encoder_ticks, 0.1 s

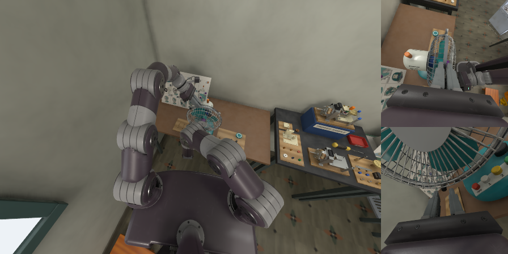R joints -47 67 35 76 43 -75 -134, 508 75 128, 97 8 -24, -12 -69 -71, 24. L joints -3 47 5 72 -138 -70 -119, 537 28 342, -14 -62 -77, -98 20 1, 8. Torso joints 795. Base. Camera 13 9 898, 54 7 -84, 12 -99 0
1514,2815,2441,2917,2534,1195,522,24,2019,2579,2107,2868,478,1251,695,8,795,0,0,2048

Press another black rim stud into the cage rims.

1502,2803,2451,2934,2543,1184,532,24,2020,2580,2106,2867,476,1250,695,0,795,0,0,2048
